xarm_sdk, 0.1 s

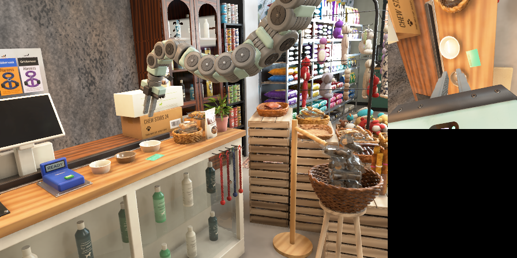R 800 75 372, 39 3 -92, -91 -12 -39, 22. Base. Camera -266 886 607, 67 -70 -24, -73 -68 -6
arm.set_servo_cartesian([800.3, 75.0, 372.4, -157.1, -0.9, -83.0])
arm.set_gripper_position(174)
base.move(0.0, 0.0, 0.0)

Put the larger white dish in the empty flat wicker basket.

arm.set_servo_cartesian([806.2, 40.5, 369.3, -156.1, -0.5, -88.5])
base.move(-0.2, -0.2, 0.0)
